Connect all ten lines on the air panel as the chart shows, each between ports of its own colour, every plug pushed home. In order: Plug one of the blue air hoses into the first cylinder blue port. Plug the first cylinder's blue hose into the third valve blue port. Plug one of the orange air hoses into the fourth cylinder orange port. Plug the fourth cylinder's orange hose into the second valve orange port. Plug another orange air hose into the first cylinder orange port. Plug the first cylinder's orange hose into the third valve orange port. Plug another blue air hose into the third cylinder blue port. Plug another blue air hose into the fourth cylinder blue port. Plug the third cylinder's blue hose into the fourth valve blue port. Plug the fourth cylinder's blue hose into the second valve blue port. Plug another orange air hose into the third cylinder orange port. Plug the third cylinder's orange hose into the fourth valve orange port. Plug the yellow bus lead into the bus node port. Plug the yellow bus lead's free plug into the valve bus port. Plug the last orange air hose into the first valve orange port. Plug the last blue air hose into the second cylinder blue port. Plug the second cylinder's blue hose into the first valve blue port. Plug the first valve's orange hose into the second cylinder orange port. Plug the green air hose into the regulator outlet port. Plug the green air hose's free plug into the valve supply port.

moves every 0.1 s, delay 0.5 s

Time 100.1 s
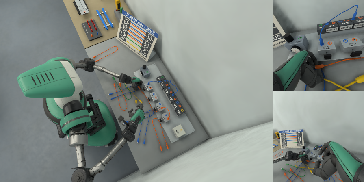C568 R501778332477571567584480550012t518527606i518566608m506543574r490540566l478539560e431766231 L507858402519592466429490431003t518466604i519439605m506456573r490460565l479461558e404824438

Lm500500497l500500498
Lt499503502i498494504m500500497r500499498l500499498
Lt500503500
Lt500502500i499497502m500499498l500499499
Lr499499499l500499499
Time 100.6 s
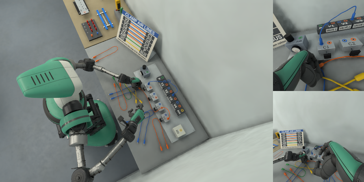C568 R500777332477571567584480550012t518527606i518566608m506543574r490540566l478539560e431766231 L507858401520592466428490431000t519460602i520447602m506456568r490460560l479461554e403824438

Lt500505502i499493504m500501510r499501509l500501508
Lt499505502i498492504m500501511
Li498491504r500500507
Li498493504m500500502
Li499494504m500500501
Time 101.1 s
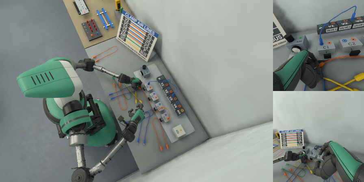C568 R500777332477571567584480550012t518527606i518566608m506543574r490540566l478539560e431766231 L507858401520592467428490431000t518464605i519443605m506456564r491459557l479459552e403824438

Li499495504
hold
Li498496505
Lt500504500i498491504
L500504500i498490504
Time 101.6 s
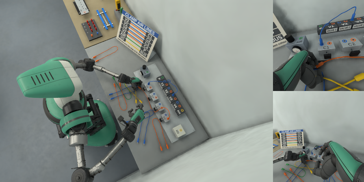C568 R500777332477571567584480550012t518527606i518566608m506543574r490540566l478539560e431766231 L507857401520592467428491431007t517469607i518437606m506457574r490460566l478461560e403824438

L500503500500499501500i498490504
L500502499501496500500i498493504
L501497499501491498500i500501500
L500495500503485496500i501504498
L501496500504480495500i501505497
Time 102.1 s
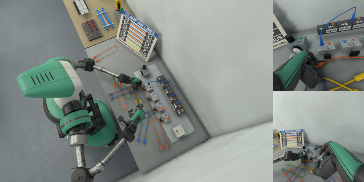C568 R500777332477571567584480550012t518527606i518566608m506543574r490540566l478539560e431766231 L507857401520592467428491431010t517471607i518435607m506457575r490460566l478461560e403824438

L502498499505476494500i501504498
L502499499506475494500
L502499499505477495500e513501478
L502500499504480496500
L502499500503486496500
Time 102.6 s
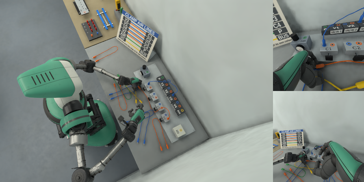C568 R500777332477571567584480550012t518527606i518566608m506543574r490540566l478539560e431766231 L507856401528592473440495420015t517473607i517430609m506457575r490460566l478461560e404825436

L500500499503492498500
L500500500501496499500
hold
hold
hold
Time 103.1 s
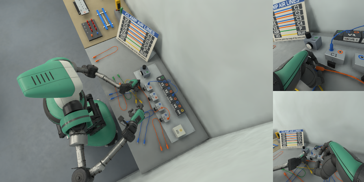C568 R501778332477571567584480550012t518527606i518566608m506543574r490540566l478539560e431766231 L509856402543590495475507403013t517473607i517433608m506457575r490460566l478461560e409827425

L500500500501502500500
L501500501502504500500
L503500501503505500500
L503501501503506499500
L502502501502505499500
L500504501
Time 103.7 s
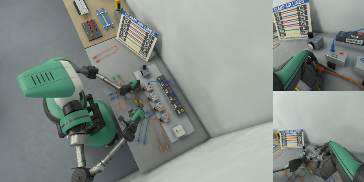C568 R501778332477571567584480550012t518527606i518566608m506543574r490540566l478539560e431766231 L509856402544590499480508402013t517473607i517433608m506457575r490460566l478461560e410827422

L500505500
L500505500
L500505500
L500506500
L499506500
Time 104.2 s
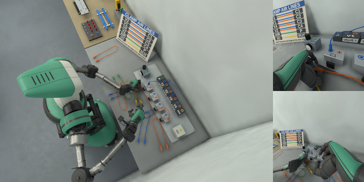C568 R501778332477571567584480550012t518527606i518566608m506543574r490540566l478539560e431766231 L510857403545589499472513405013t517473607i517433608m506457575r490460566l478461560e410827424

L500500500
L500499500
hold
hold
hold
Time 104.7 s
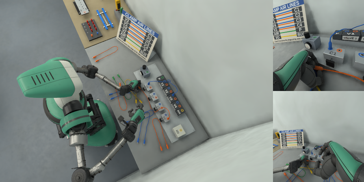C568 R500777332477571567584480550012t518527606i518566608m506543574r490540566l478539560e431766231 L510859402545589499472513405013t517473606i517433608m506457575r490460566l478461560e409828424

hold
Lt500501500i500502500
Lt500497500i500505500
Li500505500
Lt500496500i501505500
Lt500497500i501506500
Lt500497500i501506500
Lt500501499i500502499
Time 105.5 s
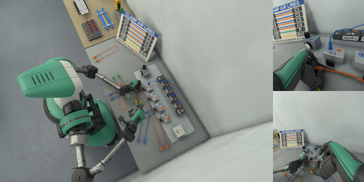C568 R501778332477571567584480550012t518527606i518566608m506543574r490540566l478539560e431766231 L510859402545589499472513405012t517473606i517434608m506457575r490460566l478461560e409828424

L500501500t501495496i501506495m500500498r500500498l500500498
Lt501488493i502510492m500500497r500500497
L499501500t502485493i503512493m500500497r500500497l501500497
L499501500t501488494i502511494m500500497r500500497
L500501501t500489495i502511495m500500497r500500497l501499498
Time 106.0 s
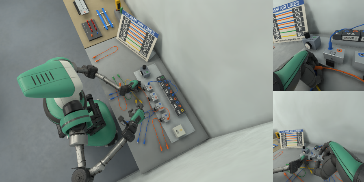C568 R501778332477571567584480550012t518527606i518566608m506543574r490540566l478539560e431766231 L510859402545589499472513405004t517469607i519442609m506457575r490460566l478461560e409828424

Lt500492497i502509497m500500497r500500497l501500498
L500501500t500491496i502510495m500500497r500500497l500500498
L500502500t500488494i502513493m500500497l500500498
Lt500485492i502515491m500500497r500499497l500500498
Lt501483490i503517489m500500497l500499498
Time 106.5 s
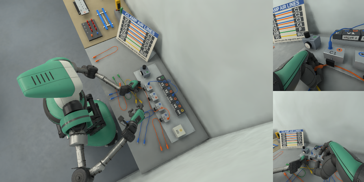C568 R500778332477571567584480550012t518527606i518566608m506543574r490540566l478539560e431766231 L510860402545589499472513405001t519466605i519443607m506457570r490460562l479460557e409828424

Lt501481488i501519487r500499498l500499498
Lt502479487i503521486m500499498
Lr500499499l500499499
L499501500i504521485m500499499l500499499
L498500498m500499499r499499499
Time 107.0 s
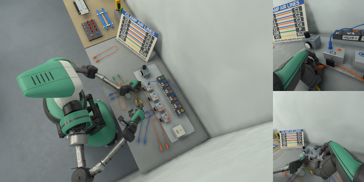C568 R500777332477571567584480550012t518527606i518566608m506543574r490540566l478539560e431766231 L510860402545589499472513405001t519466606i521443608m506457566r490459558l479460553e409828424

L494497495
L491493491500501500500
L488488487499504500500t502480487i504520486r500499499
L487484482499507500500t501484491i503516490m500500499l500500499
L486482477499511501500t500488494i502512493r500499499
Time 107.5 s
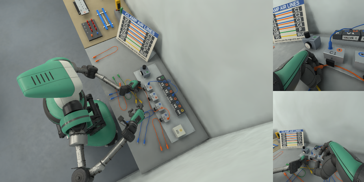C568 R500778332477571567584480550012t518527606i518566608m506543574r490540566l478539560e431766231 L510859402545589499472513405001t518466606i519444608m506455563r490458556l478458551e409828424

L486482472498515501500
L488484468497518502500e497499508
L490487466497520502500m500500501
L493491465497522502500t501486493i500513492r500500501l501500501
L496495463497523502500t501488494i499512493
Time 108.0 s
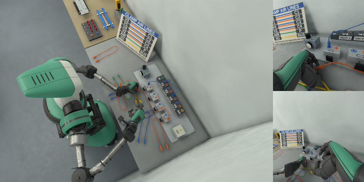C568 R500777332477571567584480550012t518527606i518566608m506543574r490540566l478539560e431766231 L504854395545589495465512407001t518466607i519444609m506455562r490457555l478458550e407829424

L498498462497522502500t502486493i501513492
L499499462497522502500t502484491i502515490e507496498
L499502466498519502500t502482489i500517488e507496498
L500505471498515502500t502480487i504519486e506497495
L501509476498510501500t503478485i505521484e504500493
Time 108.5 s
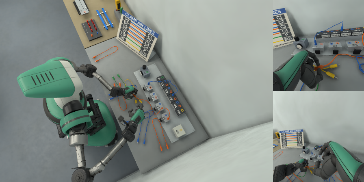C568 R501778332477571567584480550012t518527606i518566608m506543574r490540566l478539560e431766231 L499848377536590476435506424001t518466607i520444609m506455562r490457556l478458551e405829427

L501512482499505501500t503477484i505522483
L501514487500502500500t502479487i504520486
L502513489t501484490i503516489m500500499r500499499l500500499
L501510492t501488493i503512492
L500506495
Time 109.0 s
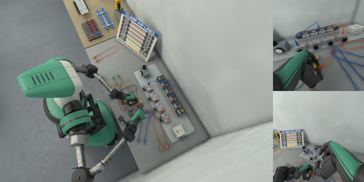C568 R501777332477571567584480550012t518527606i518566608m506543574r490540566l478539560e431766231 L498849359522590463414500449001t518466607i519444609m506455563r490457556l478458551e408828425

hold
Lt500488494m500500501
hold
L500500500
hold
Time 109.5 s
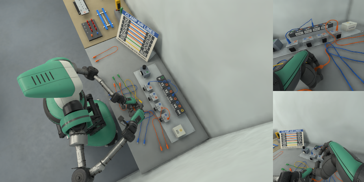C568 R501778332477571567584480550012t518527606i518566608m506543574r490540566l478539560e431767231 L499855353521590462412500452001t518466607i518444609m506455562r490456555l478458550e409829421

L500501500
L500503500
L500505500499500500500
L500505499
L500505499
L500505499
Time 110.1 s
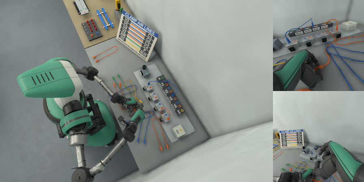C568 R501778332477571567584480550012t518527606i518566608m506543574r490540566l478539560e431767231 L499856353521590462412500452001t518466607i518444609m506455563r490456555l478458550e409829420

L500504500
hold
hold
Lt500492496i502508495
Lt500498499i501502499
